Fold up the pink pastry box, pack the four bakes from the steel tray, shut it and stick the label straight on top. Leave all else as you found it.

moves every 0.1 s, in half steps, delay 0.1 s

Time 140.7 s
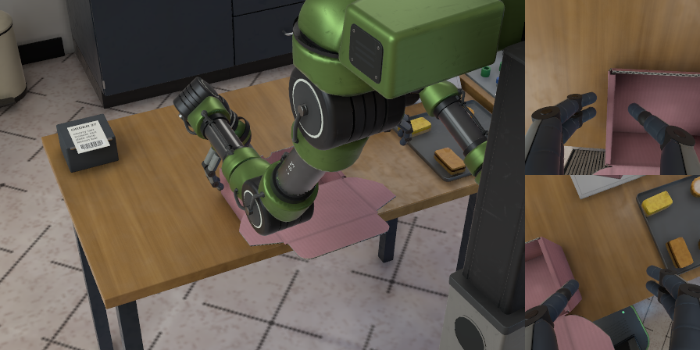C539 R567772623502593538599494511094t500444645i512555647m488555647e623745531 L482784606497600503592501538043t500531645i512470646m488470646e506731520

R626498556500510506500 L492450448500488500500
R607498549499510504500 L486460400500476500500
R588496540501508504500 L479466358501464502500
R559496525501506502500 L477472328502456501500
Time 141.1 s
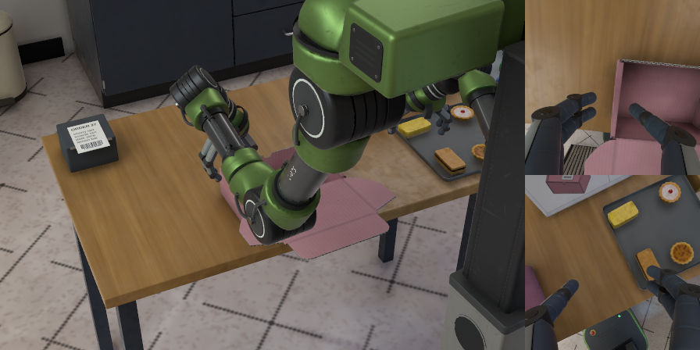C539 R589772633500593537600499505095t500443645i512555647m488555647e624745532 L480774599497600503590502544044t500532645i512470646m488470646e507734514

R535496513 L473474314502452501500
L474478312502452499500
L472480311500452500500
L474482312500452500500
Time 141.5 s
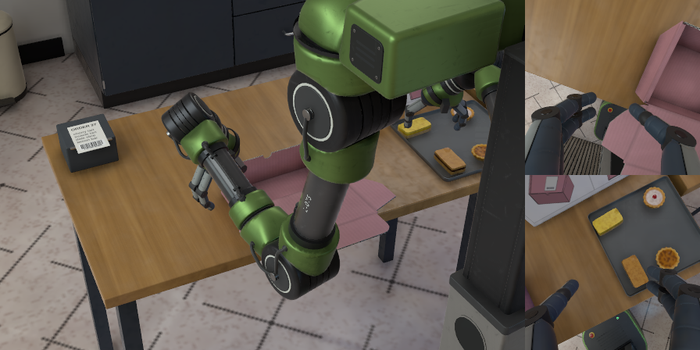C539 R597772637499593537600500502095t500443645i512555647m488555647e624745534 L476770569495600504575501566045t500532645i512470646m488470646e516743491

L475482314500452500500
L476484326500456500500
L480486348498462501500
L486490398499474502500
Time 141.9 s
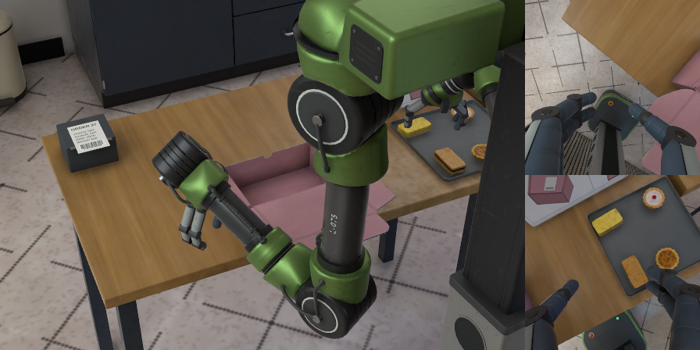C539 R597772637500593537600499502095t500443645i512555647m488555647e624745534 L472766537495600504554499584045t500532645i512470646m488470646e530745474

R502500499
L498500484
hold
hold
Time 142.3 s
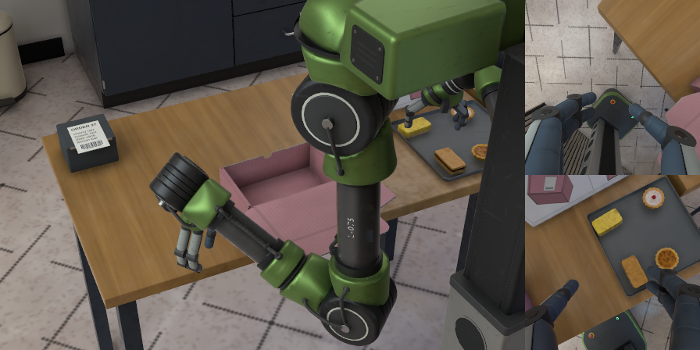C539 R597772637500593537600499502095t500443645i512555647m488555647e624745534 L470765525494600503544500590045t500532645i512470646m488470646e536744472

hold
L501498498
hold
R499498496 L499500498
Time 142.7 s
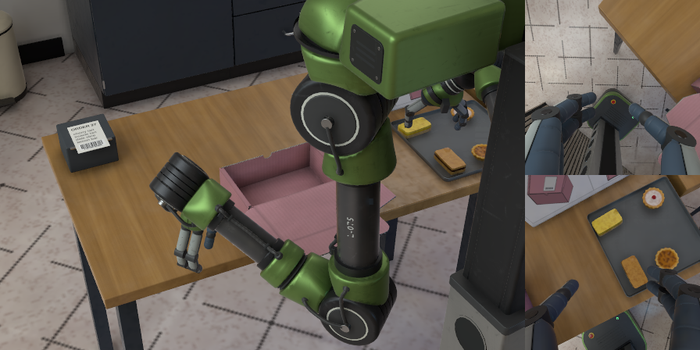C539 R597772637500593537600499502095t500443645i512555647m488555647e624745534 L470765525494600503544500590045t500532645i512470646m488470646e536744472

hold
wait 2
L501498498
hold
B502496499
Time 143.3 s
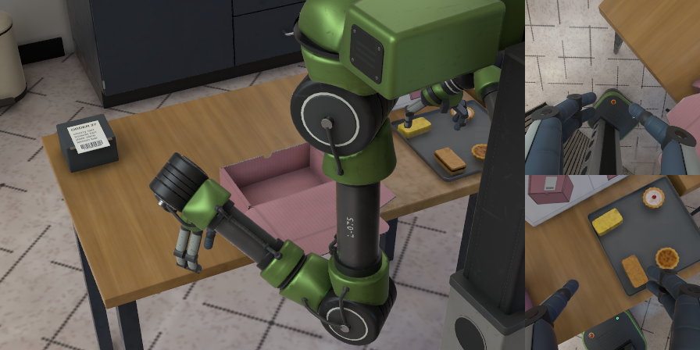C539 R597772637500593537600499502095t500443645i512555647m488555647e624745534 L470765524494600503544500590045t500532645i512470646m488470646e536744472

B509487495
B519474489
R506504507 B528463485
B532457483
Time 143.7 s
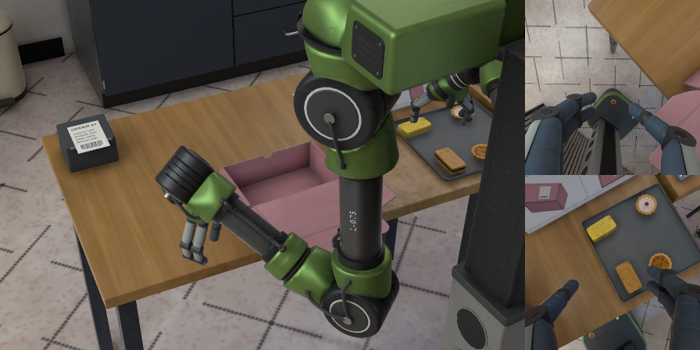C539 R603771642501593538600499500095t500443645i512555647m488555647e627745539 L473765533494600504546499589045t500532645i512470646m488470646e539744478

B532457484
B527464486
B518476490
B507490495
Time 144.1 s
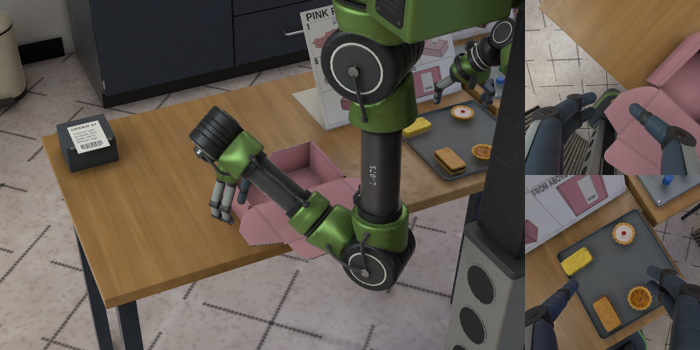C539 R620773663502593536600500496095t500443645i512555647m488555647e638745556 L486765559493600502549501587045t500532645i512470646m488470646e547744499

hold
hold
hold
hold
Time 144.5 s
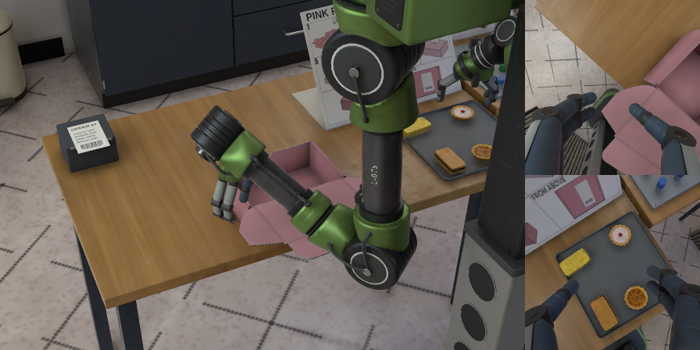C539 R620771661502593538600499495095t500443645i512555647m488555647e640745558 L485765558494600504550500587045t500532645i512470646m488470646e549744502

hold
hold
hold
hold
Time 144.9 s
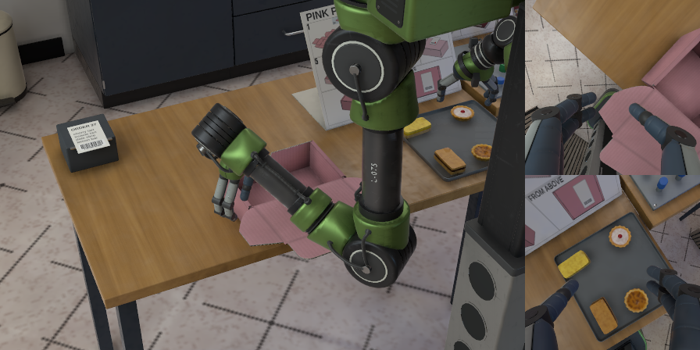C539 R621772663502593537600499495095t500443645i512555647m488555647e640745559 L486765560494600503550501587045t500532645i512470646m488470646e548744502

hold
hold
hold
R501502498t500501500i500499500m500499500
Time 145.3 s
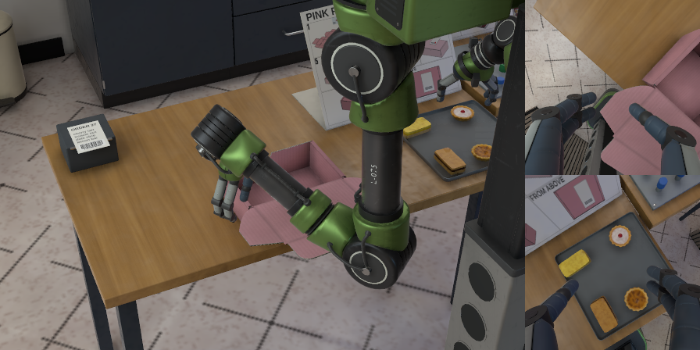C539 R620772663502593537600499495095t500443645i512555647m488555647e640745559 L486765559494600503550500587045t500532645i512470646m488470646e548744502

R495508483494494500500t500510500i500491500m500491500
R488516464489488499500t500512500i500488500m500488500
R479526446483480499500t500512500i500488500m500488500
R475534434479476498500t500512500i500488500m500488500
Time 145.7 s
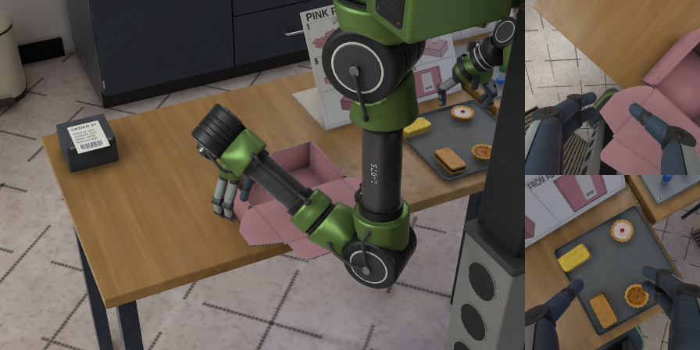C539 R619774659501594534600499499077t500453645i512546647m488547647e640745558 L486765559494600503550500587045t500532645i512470646m488470646e548744502

R472540429475474499500t500504500i500497500m500497500
R471540427475474499500t500513498i500490499m500490499
R473538433475476501500t500502500i500498500m500498500
R477534440479478500500t500513498i500490499m500490499
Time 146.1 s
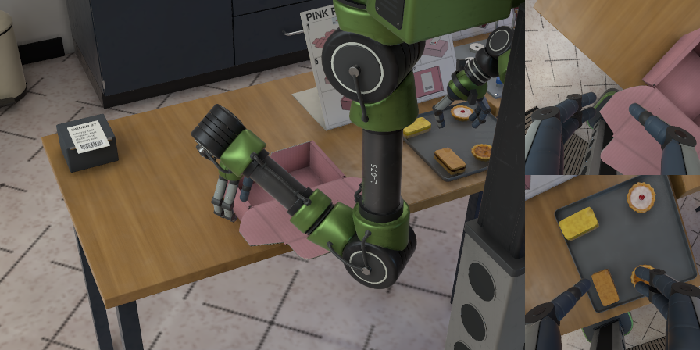C539 R614780647498598520599499515057t500464645i512537646m488537646e640745555 L486765559494600503550500587045t500532645i512470646m488470646e548744502

R483528453483484499500t500497501i500500501m500500501
R486520466489488499500m500501500
R493514483494494500500t500494501
R498508492i500502500
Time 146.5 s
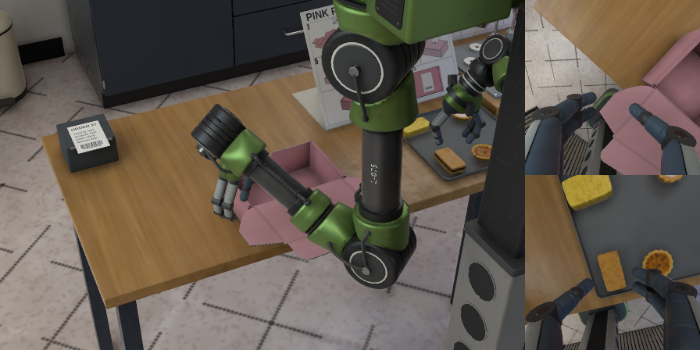C539 R611785640497599511597500524055t500464645i512535647m488535647e640745553 L486765559494600503550500587045t500532645i512470646m488470646e548744502

hold
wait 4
R500500500
hold
hold
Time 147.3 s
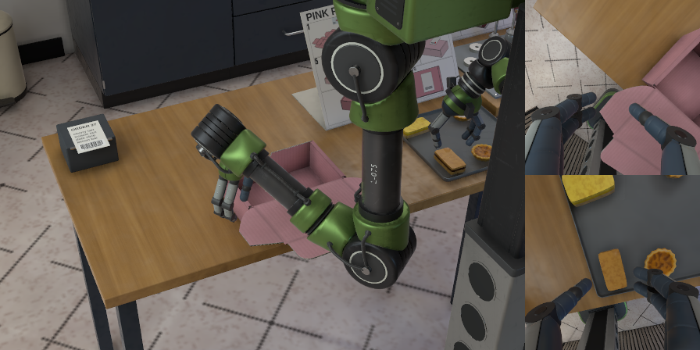C539 R611786639497599510597500525057t500462645i512537647m488537646e640745553 L486765559494600503550500587045t500532645i512470646m488470646e548744502

hold
R499512498
R502524499
R502538499
R502542501
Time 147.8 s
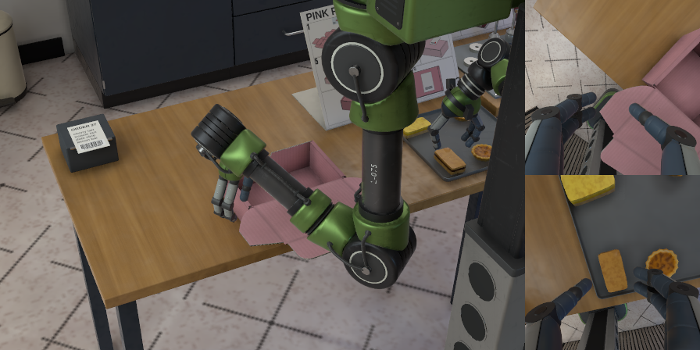C539 R611788639497599510597500525057t500462645i512537647m488537646e640745553 L486765559494600503550500587045t500532645i512470646m488470646e548744502

R502544499
R502542499
R501540498
R501534498
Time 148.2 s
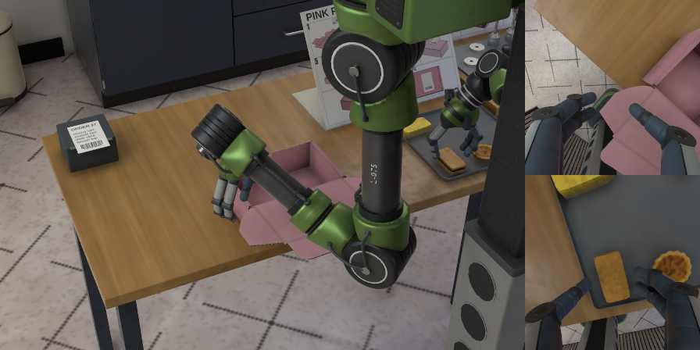C539 R611795640497599510597500525057t500462645i512537647m488537646e640745553 L486765559494600503550500587045t500532645i512470646m488470646e548744502

R501522498
hold
hold
hold
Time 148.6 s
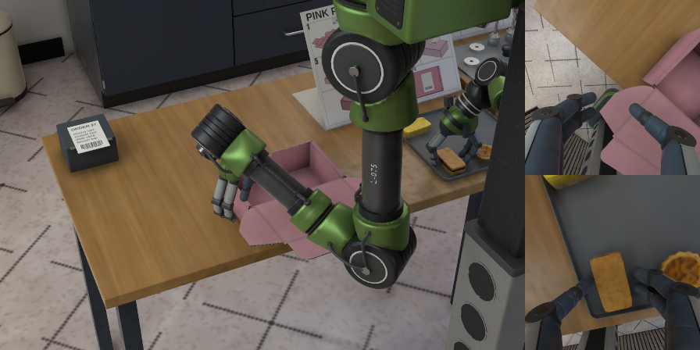C539 R611800640497599510597500525057t500463645i512537647m488536646e640745553 L486765559494600503550500587045t500532645i512470646m488470646e548744502

Rt500508500i500491500m500492501
Rt500512500i500488500m500488501
Rt500512500i500488500
Rt500505500i500494500m500488500
Rt500500499m500499500
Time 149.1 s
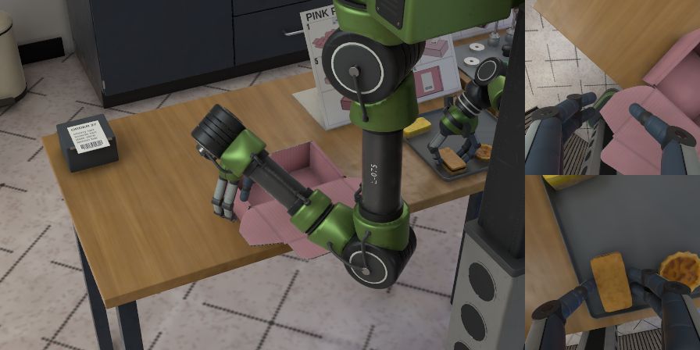C539 R611800640498599510597500525039t500472646i512527647m488530647e640745553 L486765559494600503550500587045t500532645i512470646m488470646e548744502

Rt500503499i500497499m500497499
Rt500507498i500496498m500496498
Ri500496499m500496499
hold
Rm500496500
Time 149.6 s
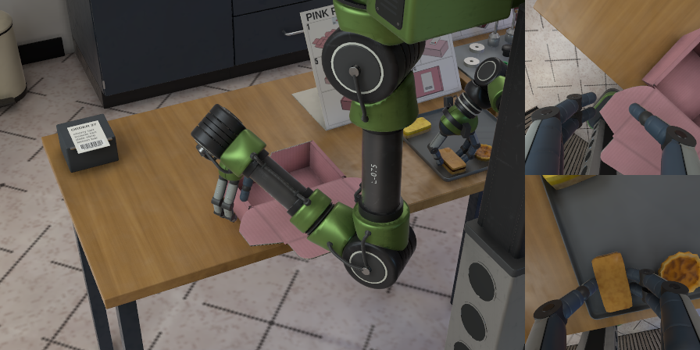C539 R611800640498599510597500525036t500474645i512525646m488529646e640745553 L486765559494600503550500587045t500532645i512470646m488470646e548744502

Rt500504499i500496499
hold
hold
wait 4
R499500498
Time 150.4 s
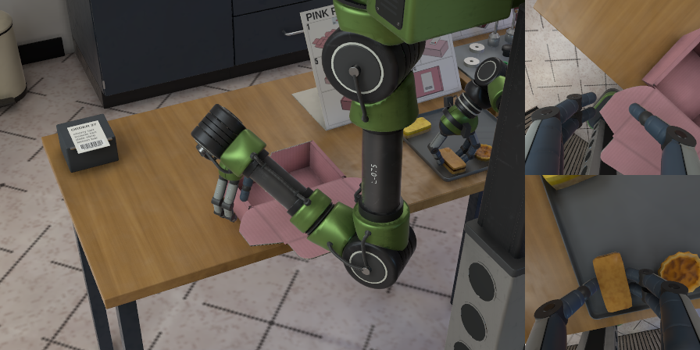C539 R611800640498599510597500525034t500475645i512525646m488529646e640745553 L486765559494600503550500587045t500532645i512470646m488470646e548744502

R499490498
R499476498m500495499
R499458498
R499448496
R481438491500496500500
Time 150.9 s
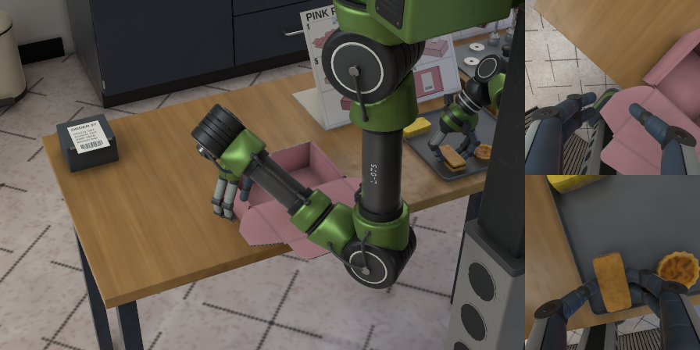C539 R611797640497599510597500525034t500475645i512524646m488527646e640745553 L486765559494600503550500587045t500532645i512470646m488470646e548744502

R451432482500488500500
R417430471500480500500
R391434460500474500500
R368446452500468500500
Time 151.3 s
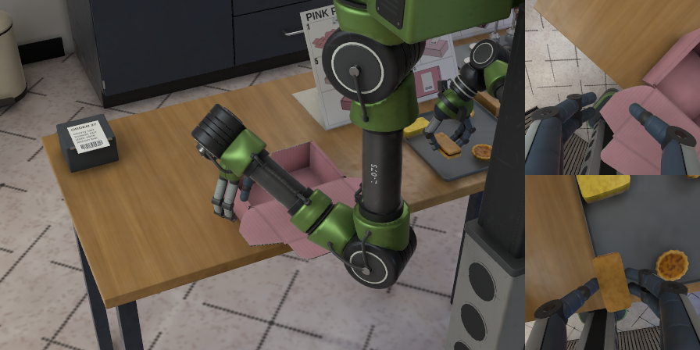C539 R604786637497599510595500530033t500475645i512524646m488527646e640745554 L486765559494600503550500587045t500532645i512470646m488470646e548744502

R348458445500464500500
R334470441499460502500
R323478438499458502500
R320484436499456502500
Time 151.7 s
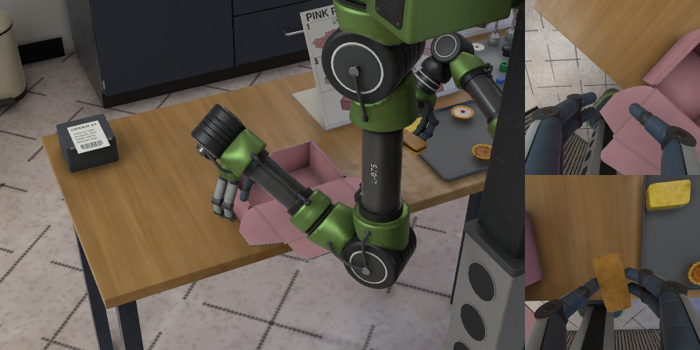C539 R580778629496599510588499548033t500475645i512524646m488527646e637745559 L486765559494600503550500587045t500532645i512470646m488470646e548744502

R318488437499456502500
R318492437499456502500
R318496435499456502500
R322498436499458502500
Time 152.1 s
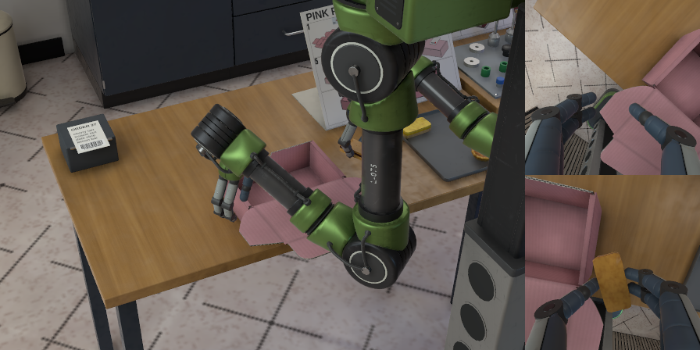C539 R549776618493599508572499569033t500475645i512524646m488527646e625743568 L486765559494600503550500587045t500532645i512470646m488470646e549744502

R329498440499460502500
R344500446497464503500
R357504451495466505500
R378506457495470505500
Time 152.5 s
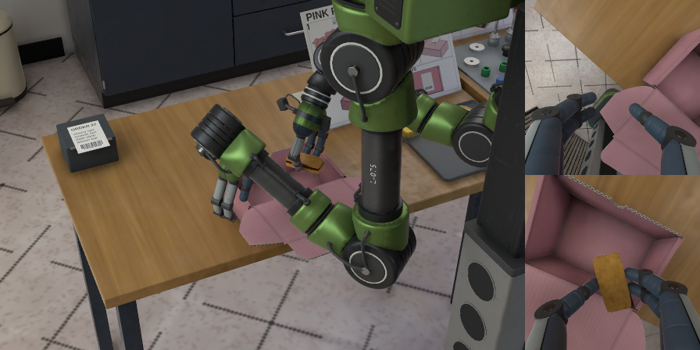C539 R519776608492600505554500584033t500475645i512524646m488527646e606736575 L485765559494600503550500587045t500532645i512470646m488470646e549744502

R399506464495474505500
R428504474497482503500
R461502486
hold
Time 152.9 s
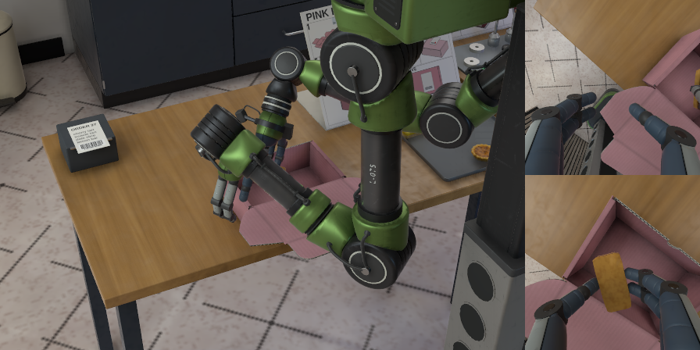C539 R500777601490599501540503592033t500475645i512524646m488527646e590727578 L485765559494600503550500587045t500532645i512470646m488470646e549744502

hold
hold
hold
hold
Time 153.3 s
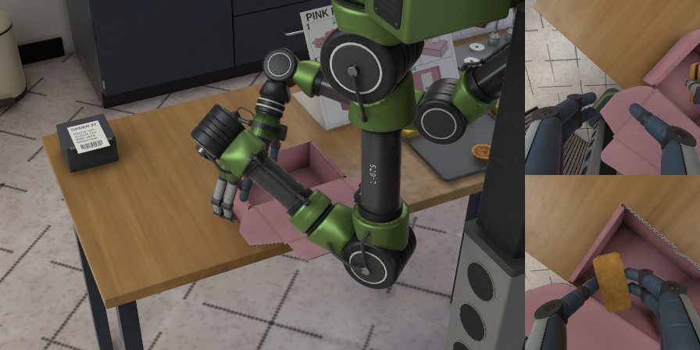C539 R498777600489599501538503592033t500475645i512524646m488527646e589725579 L486765559494600503550500587045t500532645i512470646m488470646e549744502

R506508498501498502500
R508518500
R508538500
R506552500
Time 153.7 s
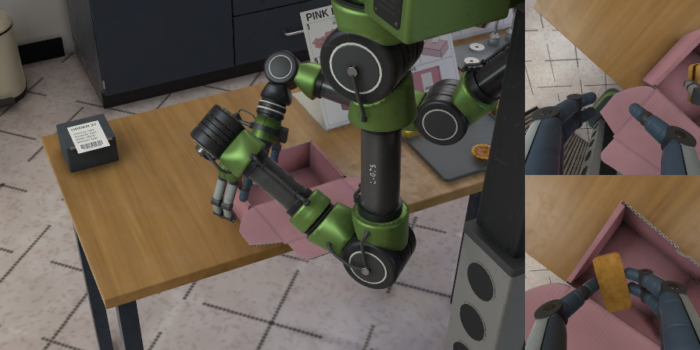C539 R498779600489599501538504593033t500475645i512524646m488527646e589726579 L485765559494600503550500587045t500532645i512470646m488470646e549744502

R504570499
R502576499
R502570499
R502558499
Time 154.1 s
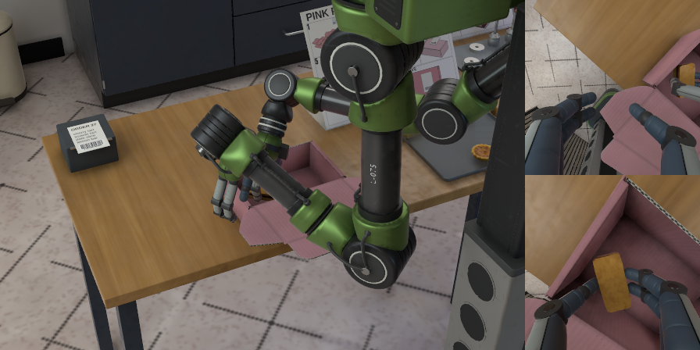C539 R499791601489599501538504593033t500475645i512524646m488527646e589726579 L485765559494600503550500587045t500532645i512470646m488470646e549744502

R502544499
R504532499
R504518499
hold
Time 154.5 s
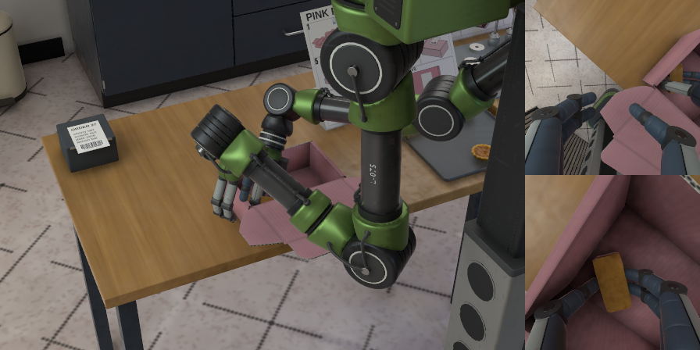C539 R499799601489599501538504593033t500475645i512524646m488527646e587724580 L485765559494600503550500587045t500532645i512470646m488470646e549744502

hold
hold
Rt500503500m500498500
Rt500501500i500499500m500499500
Rt500499500i500501500m500501500
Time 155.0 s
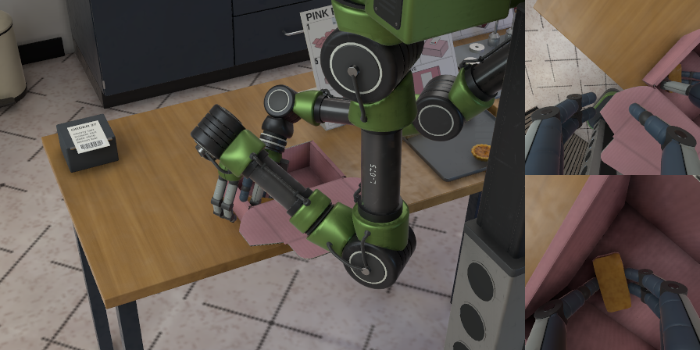C539 R499800601489599501538504593033t500475645i512524646m488527646e587724580 L485765559494600503550500587045t500532645i512470646m488470646e549744502

Rt500498500i500502500m500502500
Rt500497500i500504500m500504500
Rt500496500i500505500m500505500
Rt500494500i500507500m500505500
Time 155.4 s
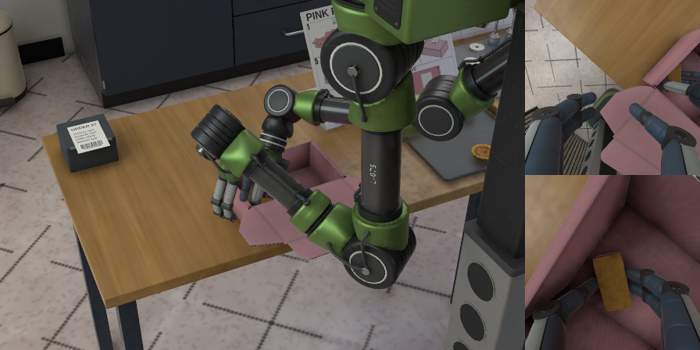C539 R499800601489599501538504593039t500473645i512527646m488530646e587724580 L485765559494600503550500587045t500532645i512470646m488470646e549744502

R502500499t500494500m500502500
Rm500501500
Ri500502500
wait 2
Rm500501501
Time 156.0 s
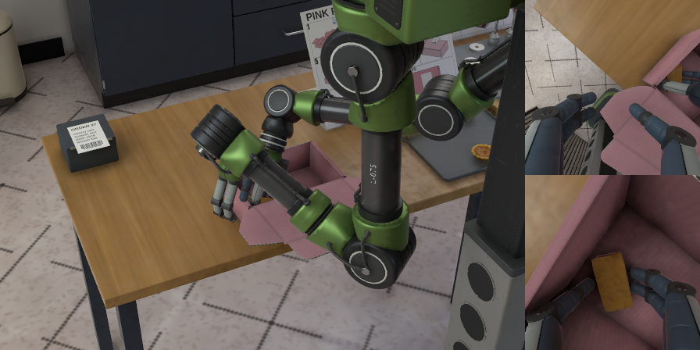C539 R499800601489599501538503593050t500466645i512533646m488533646e587724580 L485765559494600503550500587045t500532645i512470646m488470646e549744502

hold
R501496498
R502484499
R502470499m500502500
R504450499m500501500
R504434499m500500499
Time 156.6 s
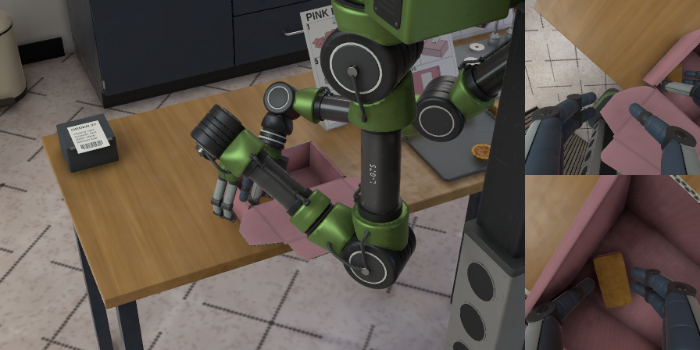C539 R498797601489599501538504593050t500466645i512533646m488534647e588725579 L485765559494600503550500587045t500532645i512470646m488470646e549744502

R504414499m500499500
R502402499
R506414500500502500500
R518438505499504498500
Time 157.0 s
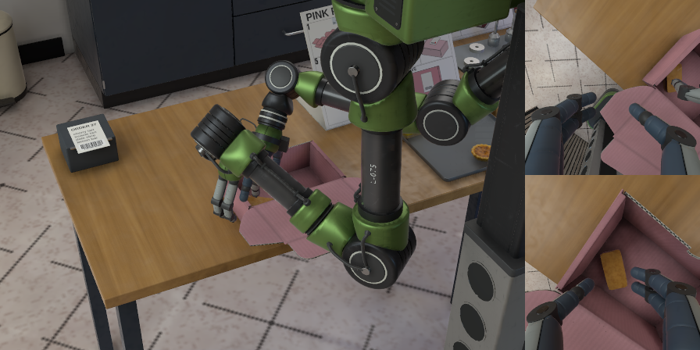C539 R499782601488599501538504593050t500466645i512533646m488534647e590726579 L486765559494600503550500587045t500532645i512470646m488470646e549744502

R559466519501514498500
R605482535501524498500
R648492548504534499500
R671496554504538499500
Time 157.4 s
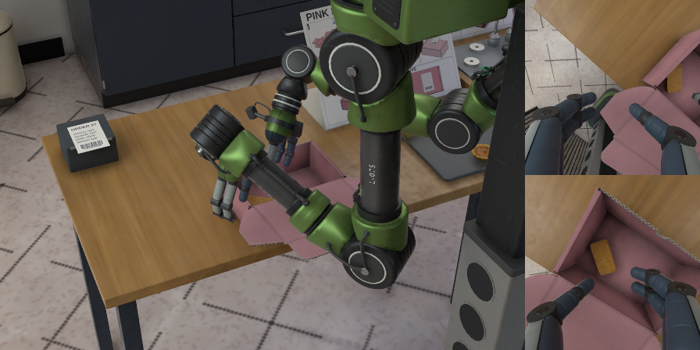C539 R509776605489599503546503589050t500466645i512533646m488533647e596731577 L485766559494600503550500587045t500532645i512470646m488470646e549744502

R680500556503540497500
R680500557501542498500
R678502558501542498500
R678502558501542498500
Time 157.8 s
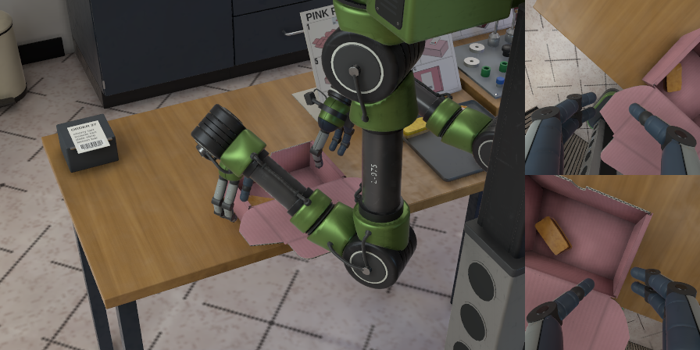C539 R543776616491599507568501573050t500466645i512533646m488533647e623742569 L486765559494600503550500587045t500532645i512470646m488470646e549744502

R678502558499542498500
R678500558499544498500
R679500560499548498500
R679502560501552498500
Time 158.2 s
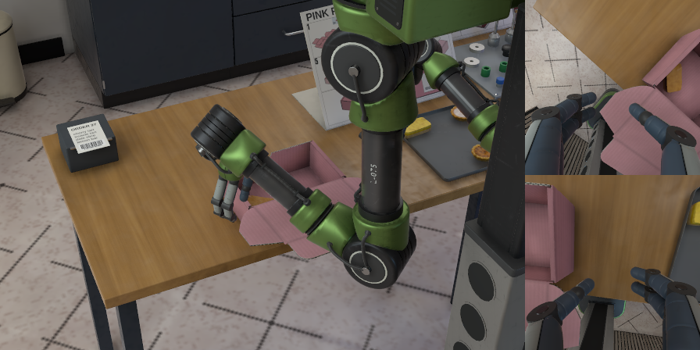C539 R569776625493599508583502556050t500466645i512533646m488533647e634744563 L486765559494600503550500587045t500532645i512470646m488470646e549744502

R679502560501558498500
R678502558501558498500
R674506557499550498500
R667514555499538498500
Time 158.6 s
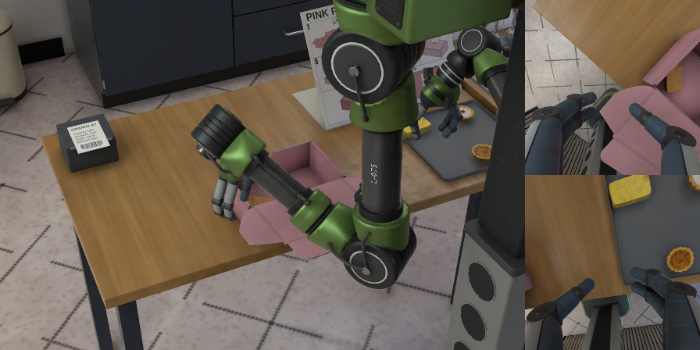C539 R600776635496599510596502527050t500466645i512533646m488533647e640745555 L486765559494600503550500587045t500532645i512470646m488470646e548744502

R653530550501526498500
R637542545501518498500
R605548535501512498500
R575544525501508498500
